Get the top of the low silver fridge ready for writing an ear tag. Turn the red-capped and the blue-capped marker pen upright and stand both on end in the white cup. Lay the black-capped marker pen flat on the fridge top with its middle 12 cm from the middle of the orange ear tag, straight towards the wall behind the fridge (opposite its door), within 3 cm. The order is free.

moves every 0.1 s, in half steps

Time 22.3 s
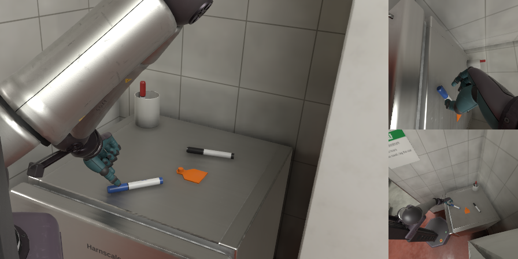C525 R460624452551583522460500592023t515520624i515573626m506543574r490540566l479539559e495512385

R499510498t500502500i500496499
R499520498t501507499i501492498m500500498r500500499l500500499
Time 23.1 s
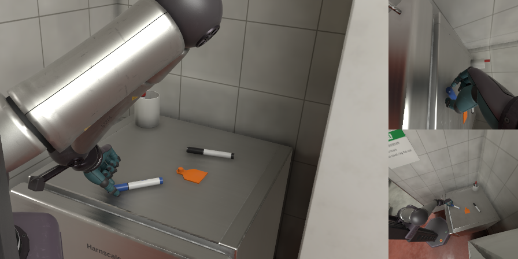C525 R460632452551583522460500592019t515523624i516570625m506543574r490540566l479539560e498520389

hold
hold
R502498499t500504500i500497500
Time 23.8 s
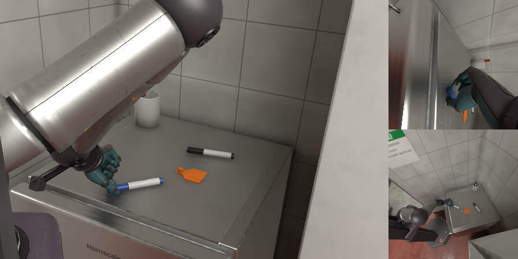C525 R460632452551583522460500592012t515528624i515566625m506543574r490540566l479539560e498520389

Rt500503500i500496500
Rt500503500i500496500
Ri500496500
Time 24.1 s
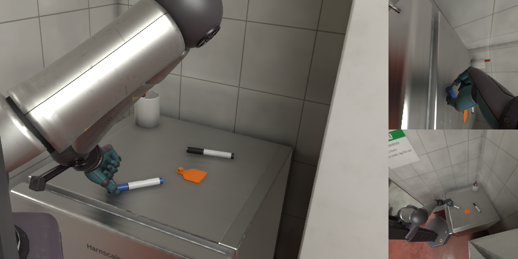C525 R460632452551583522460500592009t515529624i515564625m506543574r490540566l479539560e498520389

R499490498t500503500i500495500
R499480498i500497499l500500499
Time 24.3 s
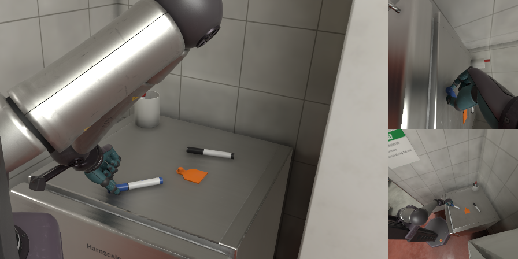C525 R460632452551583522460500592008t515530624i515562626m506543574r490540566l479539560e498520389

R500460504499502503500t501507498i501493497m500500498r500500498l500500498
R502442515497504506500t501511497i502490496m500500497r500500497l501500497e473438465
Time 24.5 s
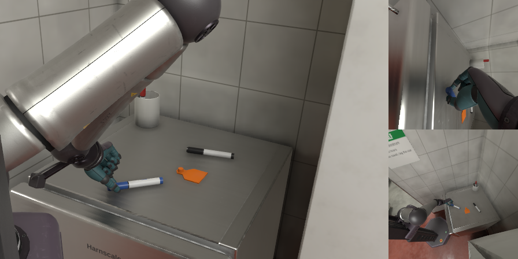C525 R460629452551583522460500592008t515530624i515561625m506543574r490540566l478539559e497517388

R507424535496512516500m500500497r500500497e459422457
R510412557494520525500t501511497m500500497r500500497l501501497e446414455
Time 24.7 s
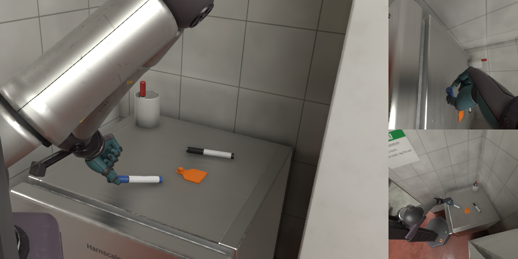C525 R461624454549585520462500593007t515531624i516561625m506543571r490540564l479539557e494512385

R513408578492528535500m500500497r500500497e433416465
R514410591492534542500m500500497r500500497l500500498e415420482
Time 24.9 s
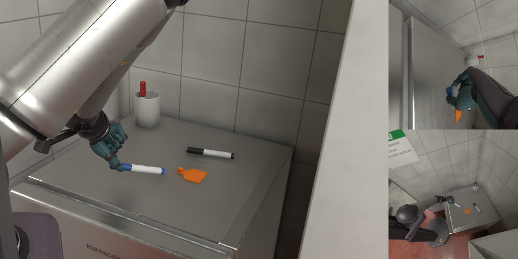C525 R462618459544589515469499595007t515531624i516561625m506544570r490540562l479540555e489505382

R515412600492536546500m500500497r500500497l500500498e417436497
R514414603495536547500e460470503
